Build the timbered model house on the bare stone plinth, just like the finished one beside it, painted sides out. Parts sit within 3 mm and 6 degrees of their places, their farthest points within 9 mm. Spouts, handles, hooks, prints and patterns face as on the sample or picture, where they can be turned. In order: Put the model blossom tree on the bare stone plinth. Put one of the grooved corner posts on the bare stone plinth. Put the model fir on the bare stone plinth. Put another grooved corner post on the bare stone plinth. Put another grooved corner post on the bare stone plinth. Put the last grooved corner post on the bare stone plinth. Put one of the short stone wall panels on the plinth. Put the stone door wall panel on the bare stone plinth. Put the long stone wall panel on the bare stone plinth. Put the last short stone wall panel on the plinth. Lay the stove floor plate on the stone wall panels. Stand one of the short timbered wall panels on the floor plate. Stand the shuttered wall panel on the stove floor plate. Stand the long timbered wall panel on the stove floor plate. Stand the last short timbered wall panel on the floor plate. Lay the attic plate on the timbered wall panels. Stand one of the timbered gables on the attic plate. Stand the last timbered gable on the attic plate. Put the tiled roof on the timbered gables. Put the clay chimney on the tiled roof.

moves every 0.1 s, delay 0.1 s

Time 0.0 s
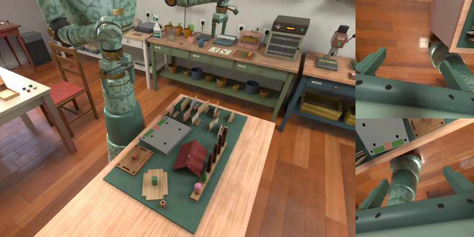C540 R441606423500600499437500423110e379561461 L560597567500600499437500423110e488548578

hold
Re494500491
Re486498475
Re482495465 L499499500
Re482491460
Re484488459
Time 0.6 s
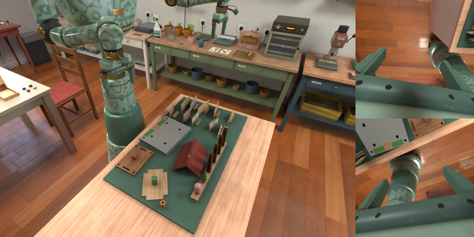C540 R441606423500600499437499422110e374560452 L560597567500600499437500423110e488548578

Re487485459
R499499500e490482459
Re493480460
R499500500e496478463
Re499477465
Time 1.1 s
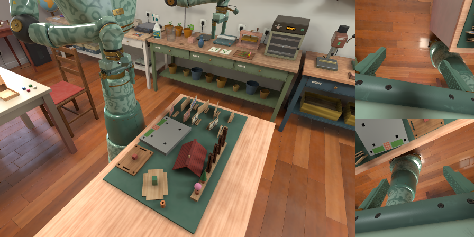C540 R441606423500600498437499422110e368552430 L560597567500600499437500423110e488548578

Re502475468
Re505474470
R500499500e507474473
Re508475476
R499499500e510474478
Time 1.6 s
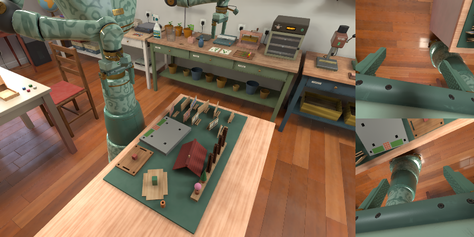C540 R441606423501600499437500422110e370538413 L560597567500600499437500423110e488548578

R499497498500501500500e509476481 L500497500
R499490494e504482487 L499489498
R499481489501502501500 L497480495
R497471483501504501500 L496472493
R497464478500505500500 L495467492
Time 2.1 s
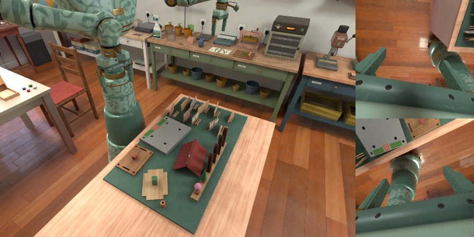C540 R440600419500600499435500424110e372527404 L559591566500600499437500423110e488548577

R497460475500505500500 L495465492
R497458474500505500500 L495465492e506499481
R497458474500505500500 L498464492500500500500e511490515
R498457474501505501500 L499464492e516477550
R498457476501505501500 L496465493e519466559
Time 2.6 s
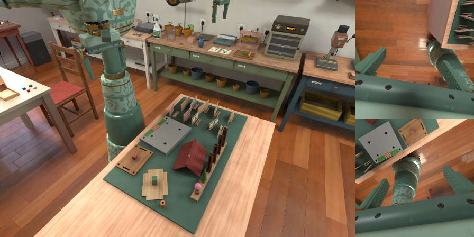C540 R439577405501600499428500431110e367515397 L557572561502600499437501423110e490547574

R498457475500505500500 L494465493e520459552
R497458474500505500500 L493465492e519457541
R496458473500505500500 L494464491e518455532
R497458473500505501500 L495465491e517454525
R497457473500506501500 L495464492e515454520
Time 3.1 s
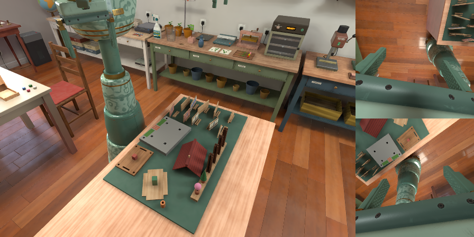C540 R437554391501600500421500438110e365502393 L554553556501600500437501423110e501526599

R497458475500506500500 L495465493e513457515
R497459475500505500500 L495467494e511463509
R497460476500505500500 L496473495e508474503
R498465478500504500500 L498481496
R499474483499503500500 L499490498
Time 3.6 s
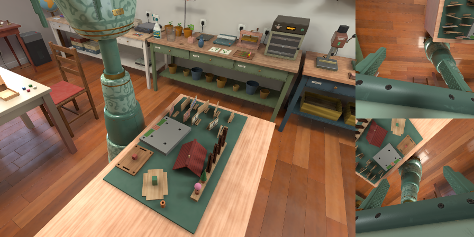C540 R436533379500600500416501446110e365491391 L552537553501600500437500423110e507505606

R499483490499502501500
R499491496
R500497500500500500500
hold
hold
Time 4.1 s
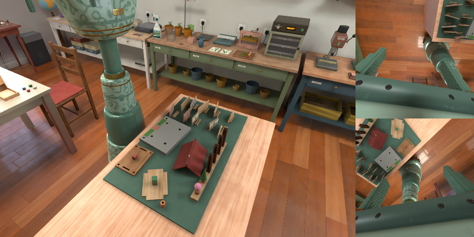C540 R436524374500600500414500448110e367486391 L552535553501600499437500423110e508503606

hold
hold
B501496505
B504488518
B508478534
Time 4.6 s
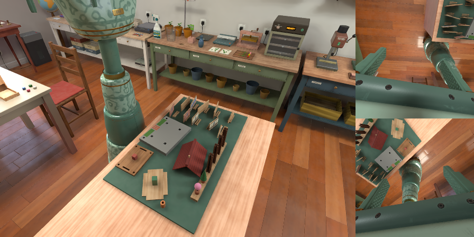C540 R437524373500600500415500447110e368486390 L551535554500600499438499422110e507503606

B512470548
B515463558
B517458565
B518456569
B517457567
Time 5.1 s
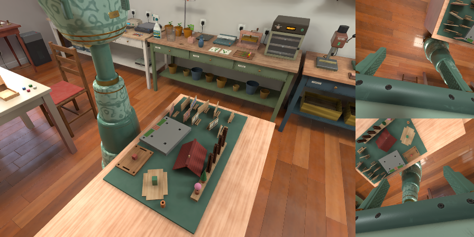C540 R461525363500600500428500431110e388486368 L535534563501600499455500411110e484503606

B516461561
B513467552
B510475540
B506484525
B502494509
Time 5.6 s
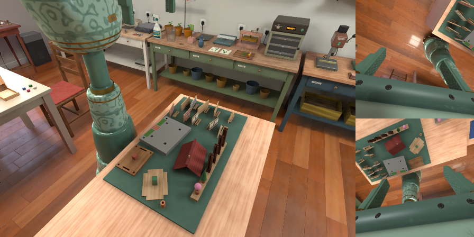C540 R486525358500600500443500418110e415486348 L519534569501600500474500403110e458503601

hold
hold
hold
hold
R500501497
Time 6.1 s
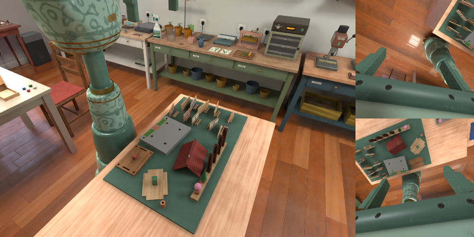C540 R487524359500600500444500417110e418486347 L519535571501600499475499403110e456503600

hold
hold
hold
hold
hold
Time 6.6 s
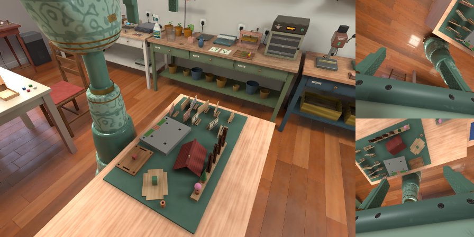C540 R487525359500600500443500418110e417486346 L519535570501600499475500403110e456503600

R500502499 L500501499
R500505499e499503500 L500505499e499497503
R499508500e499505499 L499508500e498497505
R499511501e499508499 L499511501e498501504
R500513501e500511500 L499513501e499506503
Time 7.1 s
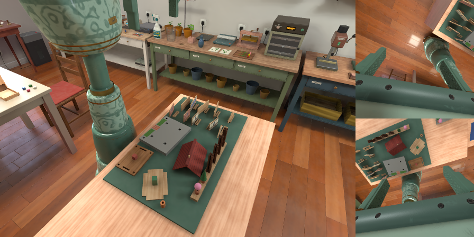C540 R487528359500600500443500417110e417488346 L519537570501600500475500403110e456503601

R500517500e500515500 L500517501e499511502
R499520500e499517500 L500520500e499514502
R500522500e499519499 L500522499e499515502
R500525500e499522500 L499525500e499518502
R499524500e499522500 L499524501e499519501
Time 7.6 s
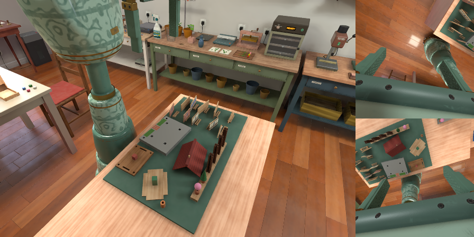C540 R487539359500600500444500417110e417496346 L519549570501600499475500403110e455509602

R499521500e499519500 L500521500e499518501
R500520500e500518500 L500520500e500517501
R500520500e500520500 L499520500e500518501
R499522500e500522500 L499521500e500520501
R499522500e500521500 L500521500e500520500
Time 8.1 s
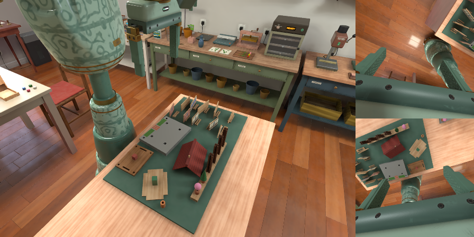C540 R487551359500600500444500417110e417508346 L519561570501600499475500403110e455519603

R500518500e500517500 L500518500e500517500
R500516500e500515500 L500517500e500515501
R499519500e500519500 L499519500e500517501
R499522500e500521499 L499521500e500520501
R500522500e500522499 L500522500e500521500
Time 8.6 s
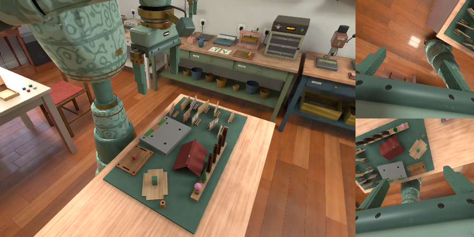C540 R487563359500600500444500417110e417518346 L519572570501600500475500403110e455529603

R500518500e500519500 L500519500e500518500
R500514500e500514500 L500514500e501515500
R499517500e500516499 L499517500e500516501
R499520500e500520499 L499520500e500519501
R500522500e500522499 L500522500e500521500
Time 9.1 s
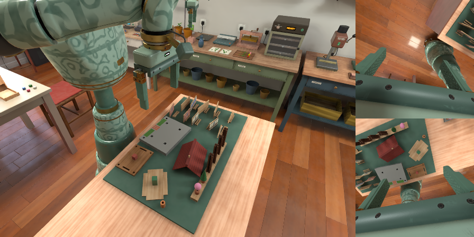C540 R487573359500600500444500417110e417528345 L519583570501600499475500403110e455539603

R500519500e501518499 L500519500e500517500
R499516500e500515499 L499516500e500514501
R499518500e500518499 L499518500e500517501
R500520500e501521499 L499520501e501519500
R500519500e501519499 L500519500e501518500
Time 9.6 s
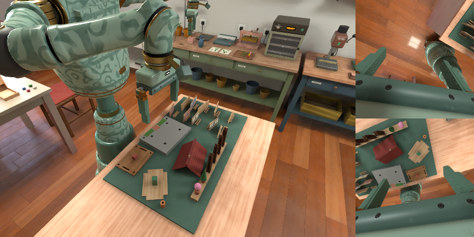C540 R487584359500600500444500417110e417539345 L519594570501600499475500403110e455549604

R500519500e501518499 L500519500e501517500
R500517500e501517499 L500517500e501516500
R499516500e501517499 L500517500e501515501
R499519500e501519499 L499519500e501517501
R500521500e501521499 L499520500e500519501
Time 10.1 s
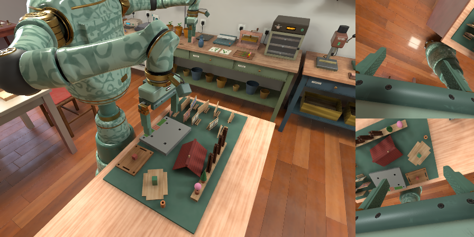C540 R487594359500600500444500417110e417549344 L519604570501600499475500403110e455558604

R500519500e501519499 L500519500e501518500
R499515500e501516499 L500515500e501515500
R499514500e501514499 L499515500e501513501
R500518500e501517498 L499518500e501515501
R500521500e501521498 L500520500e501519501
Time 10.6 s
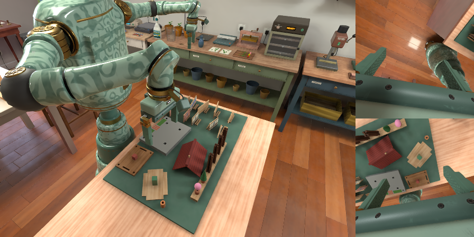C540 R487604359500600500443500417110e417559343 L519614570501600500475500403110e455567604

R500522500e501522498 L500521501e501519501
R500522500e501522498 L500522500e501519501
R499522500e501522498 L499522500e501519501
R499521500e501522498 L499521500e500518501
R499518500e501519498 L499519500e500516501
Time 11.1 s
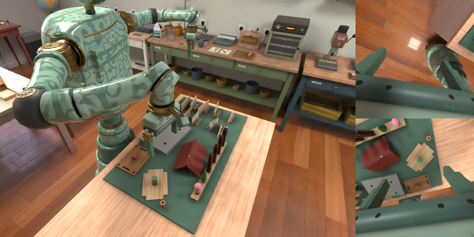C540 R487616359500600500443500418110e417571342 L519626570501600500475500403110e455578605

R499516500e501517498 L500516500e501514501
R499514500e502517498 L500514500e501515501
R500511500e502514498 L499511500e500512501
R500507500e501509499 L499507500e500507500
R499503500 L500503501e500503500
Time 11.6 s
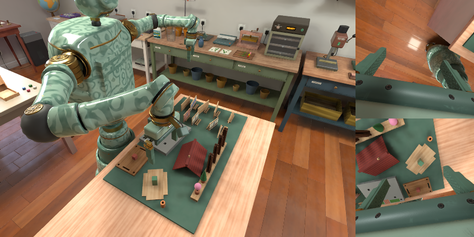C540 R487624359500600500444500417110e418580341 L519634570501600499475500403110e455586605

hold
L499501500
hold
hold
hold
R504504499499495499500
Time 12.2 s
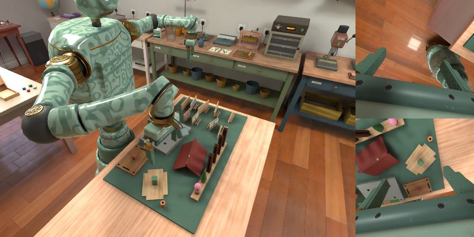C540 R487625359500600500444500417110e418581341 L519635570501600499475500403110e455587606

R510509497498489497460
R516514494498483495460
R521518492498478493460
R524521491498475491474
R526522491498473490500
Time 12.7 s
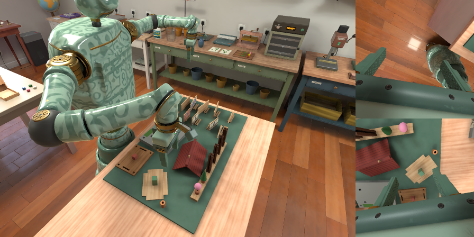C540 R492629357506600498461500408070e420586341 L519635570501600499475500403110e455587606

R526522492498473490500
R527522492499472490500
R527522493501472489500
R526522493502473489500
R525523494503474490500
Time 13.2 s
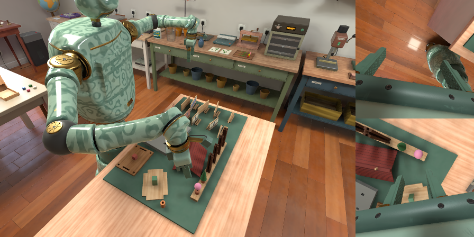C540 R508642352524597505517501401044e423596343 L519635570501600499475500403110e455587606

R522523494503477492500
R515520496502484494500
R508515498501490496500
R503508500
R501502500
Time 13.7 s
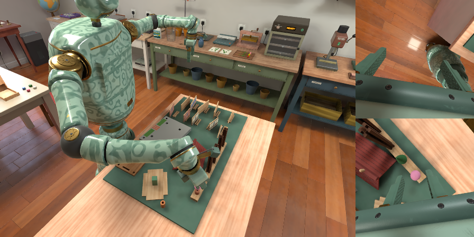C540 R518654349531593519551501414044e429604348 L519635570501600499475500403110e455587605

R500500500
hold
R499501501
R499507502
R500514503499500499500
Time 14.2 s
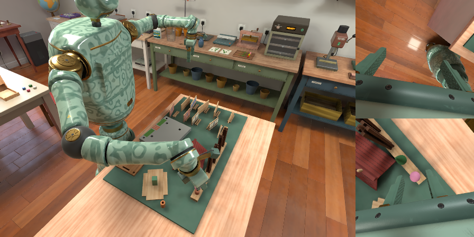C540 R519655349532593519552500414044e429604348 L519635570501600499475500403110e455587605

R500518503
R500518502
R499517500
R500514500
R500508500
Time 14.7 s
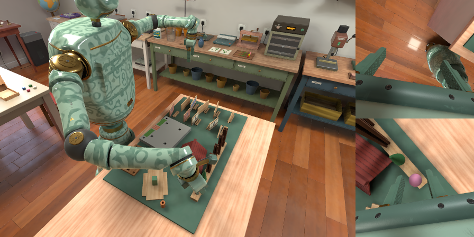C540 R519664350533593519552499414044e429608349 L519635570501600499475500403110e455587605

R500502500500500500460
R499499500500500500460
R499499500500500500470
hold
R500499500
R500492500
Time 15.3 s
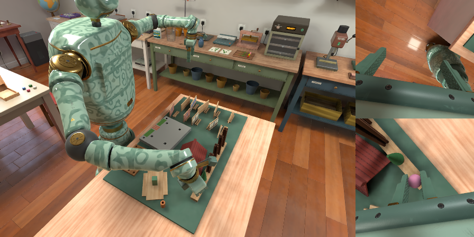C540 R519666350533593519552499414023e429609349 L519635570501600499475500403110e455587605

R499483501500499500500
R495476506500497500500
R489472512500493500500
R481470521500487500500e485485489
R474472531500483500500
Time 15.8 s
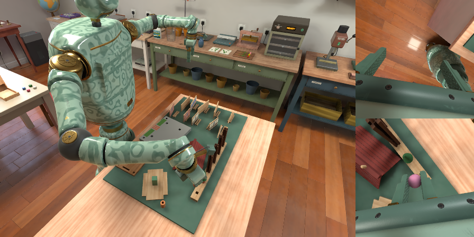C540 R517656353532593520556498417023e427605347 L519635570501600499475500403110e455587605

R470478537501479500500
R467486540501477501500
R465495541501476501500
R464501541501476501500
R464504541501476501500
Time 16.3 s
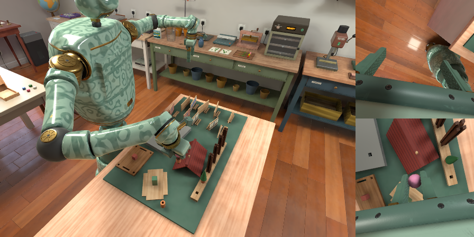C540 R500647372523593530583498444023e417601342 L519635570501600499475500403110e455587605

R464507541501475501500
R464508541501475501500
R464507541501476501500
R464507540501476500500
R464507540500476500500
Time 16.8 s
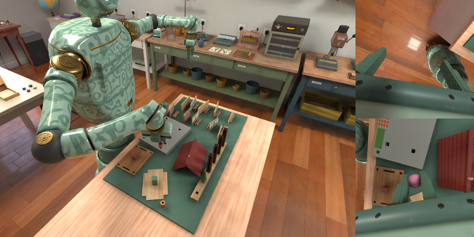C540 R479650397505593537600498491023e413602341 L519635570501600499475500403110e455587605

R464507540500476501500
R465507539501477501500
R468508535501479500500
R472510530500482500500
R480511521500487500500
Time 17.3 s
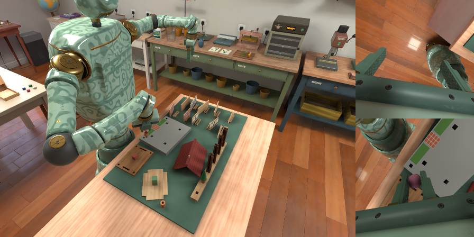C540 R461655417489593535594498533023e417607344 L519635570501600499475500403110e455587605

R488512513501492501500
R495507506501496501500
R499502501500499500500
hold
hold
hold
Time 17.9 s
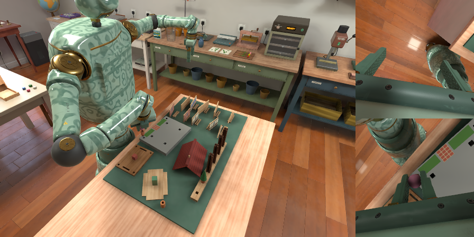C540 R456659422485593534590499543023e420612346 L519635570501600499475500403110e455587605

R500502500
R501504500501500499500
R501504501
R501504500
R501504500
R500505500
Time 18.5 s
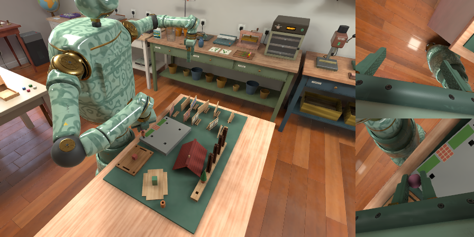C540 R457661422486593535590498543023e419613347 L519635570501600499475500403110e455587605

R499505500
R499504500
R500504500
R500506500
R500508500
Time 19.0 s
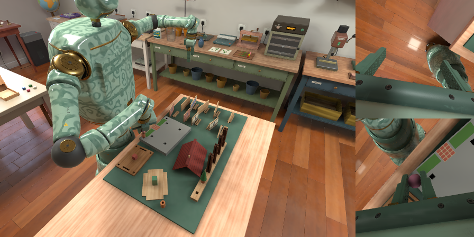C540 R457663422486593535590498543023e419614347 L519635570501600499475500403110e455587605

R500509500500500500500
R499510500
R499511500
hold
hold
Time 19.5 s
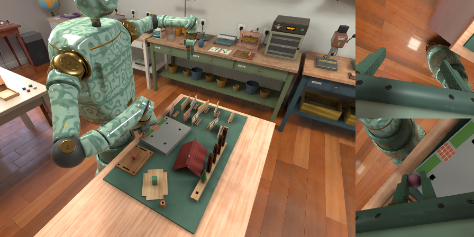C540 R457665422486592536590497543023e418615347 L519635570501600499475500403110e455587605

hold
R499503499
R499501499499500500521
R499500499
hold
hold
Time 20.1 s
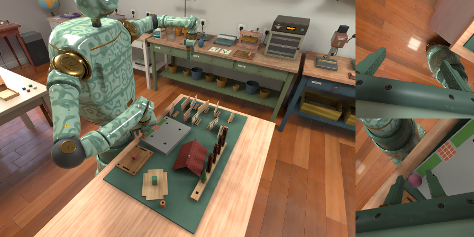C540 R457665422486593535590497543043e418615347 L519635570501600499475500403110e455587605

R500498500
R500491500
R502482499
R510474494499503500500
R519472488498507499492
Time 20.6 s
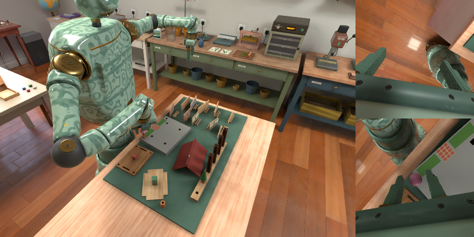C540 R457661422486593535590497543044e419613347 L519635570501600499475500403110e455587605

R531478481496511499500
R540485475494514499500
R544489472493516498500
R545491472493516498500
R545492472493516499500
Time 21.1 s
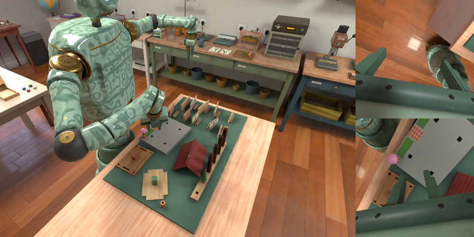C540 R472651412494595530597498525036e425605346 L519635570501600499475500403110e455587605

R544491472493516499500
R544491472493516500500
R544492471493516500500
R544492471493516500500
R543491472492516500500
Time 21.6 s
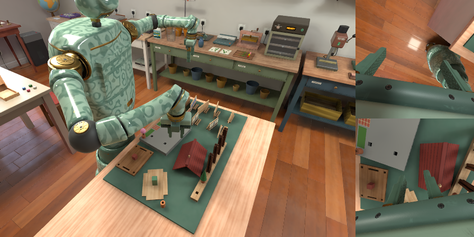C540 R499645395502598518600499492036e436599350 L519635570501600499475500403110e455587605

R543491471492516501500
R542491472493516502500
R541493473493515502500
R538497475494514501500
R528502481495510501500
